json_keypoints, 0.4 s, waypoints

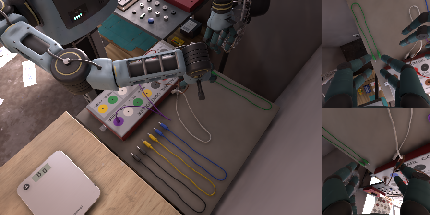R 523 92 128, -17 39 -90, -68 -71 -18, 85, tips 19 -51 131, 19 50 131, -19 50 131, -19 -50 131. L 520 227 174, 20 -9 -98, -36 -93 1, 19, tips 19 18 131, 19 -18 131, -19 -17 131, -19 17 131. Base. Camera 745 -328 751, -34 35 -87, 77 64 -4
{"right": {"points": [542.7, 44.6, 236.7, 558.5, 128.9, 137.8, 486.9, 54.6, 118.7], "thumb": [18.6, -50.7, 131.1], "index": [18.6, 50.5, 131.2], "middle": [-18.6, 50.0, 131.1], "ring": [-18.6, -50.0, 131.1]}, "left": {"points": [495.7, 237.9, 291.4, 513.0, 209.0, 174.5, 527.2, 245.6, 174.2], "thumb": [18.7, 17.8, 130.6], "index": [18.6, -17.6, 130.8], "middle": [-18.6, -16.9, 131.0], "ring": [-18.6, 16.6, 130.9]}, "base": [0.0, 0.0, 0.000]}

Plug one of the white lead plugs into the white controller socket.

{"right": {"points": [522.1, 76.2, 211.9, 550.1, 135.2, 98.3, 494.1, 46.7, 87.3], "thumb": [18.6, -50.9, 131.1], "index": [18.6, 50.7, 131.2], "middle": [-18.6, 50.3, 131.1], "ring": [-18.6, -50.4, 131.0]}, "left": {"points": [497.1, 237.6, 291.8, 514.1, 210.8, 174.5, 527.4, 246.9, 174.5], "thumb": [18.7, 17.7, 130.6], "index": [18.6, -17.7, 130.9], "middle": [-18.6, -16.5, 130.9], "ring": [-18.6, 16.5, 130.8]}, "base": [0.2, -0.3, 0.000]}
